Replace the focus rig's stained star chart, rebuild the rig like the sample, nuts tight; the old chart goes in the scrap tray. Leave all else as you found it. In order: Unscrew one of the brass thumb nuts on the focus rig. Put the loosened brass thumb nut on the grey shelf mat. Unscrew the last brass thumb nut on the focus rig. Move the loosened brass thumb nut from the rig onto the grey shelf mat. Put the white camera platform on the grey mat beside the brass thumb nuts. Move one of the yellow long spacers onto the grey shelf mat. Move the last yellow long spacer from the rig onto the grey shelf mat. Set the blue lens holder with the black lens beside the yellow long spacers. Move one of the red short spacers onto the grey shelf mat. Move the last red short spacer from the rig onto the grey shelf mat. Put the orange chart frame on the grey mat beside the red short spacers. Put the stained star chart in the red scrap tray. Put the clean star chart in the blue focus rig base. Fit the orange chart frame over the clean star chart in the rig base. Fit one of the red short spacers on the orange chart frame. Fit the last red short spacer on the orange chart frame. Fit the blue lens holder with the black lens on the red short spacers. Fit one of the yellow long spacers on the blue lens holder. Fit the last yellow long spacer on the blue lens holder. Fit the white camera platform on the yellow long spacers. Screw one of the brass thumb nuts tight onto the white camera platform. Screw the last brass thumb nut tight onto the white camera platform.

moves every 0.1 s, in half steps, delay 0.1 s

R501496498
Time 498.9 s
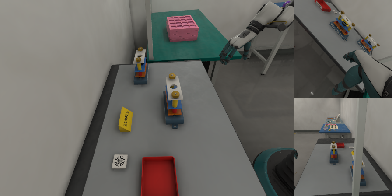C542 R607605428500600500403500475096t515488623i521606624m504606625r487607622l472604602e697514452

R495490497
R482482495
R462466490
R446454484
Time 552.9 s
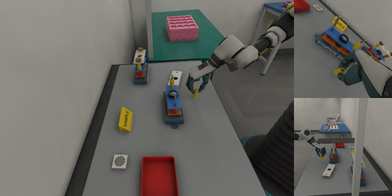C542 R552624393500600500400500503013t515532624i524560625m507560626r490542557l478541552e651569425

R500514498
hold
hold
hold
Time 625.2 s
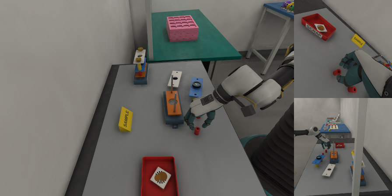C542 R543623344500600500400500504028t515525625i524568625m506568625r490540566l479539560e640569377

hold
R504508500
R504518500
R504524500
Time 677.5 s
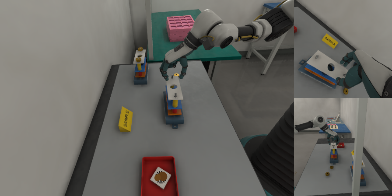C542 R525595393500600500400500503043t515518625i524576626m506576625r490540566l479539559e627558422

R521530608t500503500i500499500m500499500r500499500l501500500
R519552598t500507499i500498500m500498500r500500499l500500499
R517572584t499497501i500502501m500502501r500500501l500500501
R514586571
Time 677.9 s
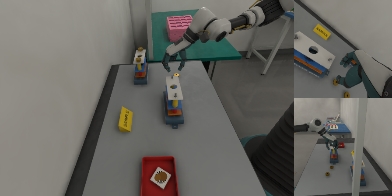C542 R529603414500600500400500503033t515524624i524572625m506572625r490540565l479539559e632552439

R512596551
R507600531500502500500t500498500
R505582512
R502558502
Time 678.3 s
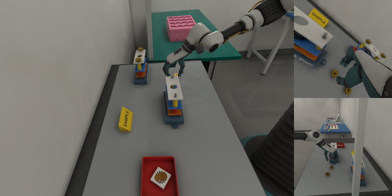C542 R531621423500600499400500504038t515520624i524574626m506573625r490540566l478539559e633557434

R502528498
R502510498
hold
hold
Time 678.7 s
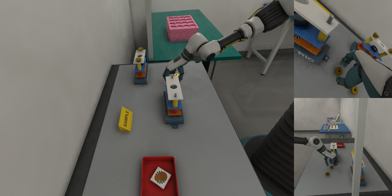C542 R531627423500600500400500504039t515520624i524574626m506573625r490540566l478539559e633558431

hold
R500504498
R498514500
R498520500
R500520500t500506500i500494499m500494500
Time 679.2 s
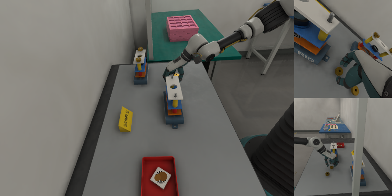C542 R530630424500600500400500504039t515520624i524574626m506573625r490540566l478539559e632559428

R500512498t500510500m500490500
R502504498t500507500i500494500m500495500
Ri500496500m500495500
Rt500498500i500496500m500499500
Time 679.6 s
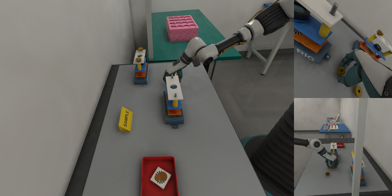C542 R530632423500600500400500504025t515527624i524568625m506567625r490540566l478539559e632559427

Rt500501500i500499500
Rt501506499i500499500m500498499r500500499l501500499
Rt501508499m500498499r500500497l501500497
Rt501506499
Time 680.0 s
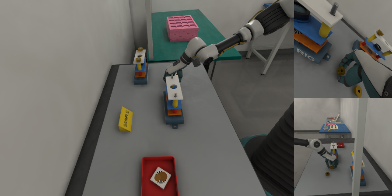C542 R530632423500600500400500504024t515527624i524566625m506566625r490540565l479539559e632559427

Ri499498499m500497499r500500497
R502486500t500506499i499497499r500500497l500500498
R502466500t500508498i499495499m500494499l500500498
R500434498r500500497l500500498
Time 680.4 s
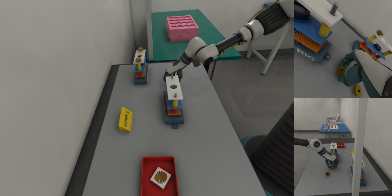C542 R530631424500600500400500504023t515528624i523567625m506566625r490540561l479539556e632559428

R501404494500498500500t501509498r500500497l500501498
R500386482t501510498i500495499m499495498l500501498
R499382466500494500500t501511497m499494497r500501498l500501498
R497388446500492500500t501512497r500501498l500501498
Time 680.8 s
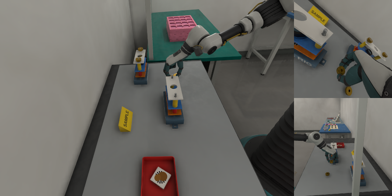C542 R530614422500600500400500503022t515528624i524566625m506565626r490540558l479540553e633552439

R494396431500490498500
R491412415500488498500i499494498r499501499
R489432401500486500500
R488456388500484500500
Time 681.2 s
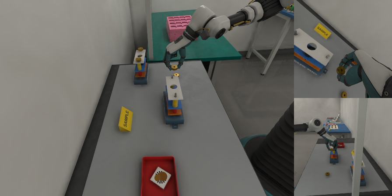C542 R528595408500600500400500496021t515528624i524566625m506564625r490541557l478541551e628551436

R486476380500482500500t500511497r500502499l500501499
R487490378500482500500
R487496376500482500500
R488496385500484500500
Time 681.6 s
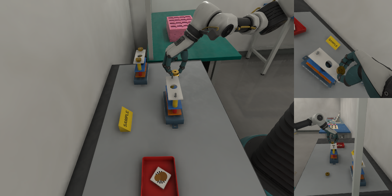C542 R525591385500600500401500484021t514528624i524566625m506564625r490543556l478542551e623559413

R491496399500486500500
R495502423500488500500
R498510452
R500514476500496502500
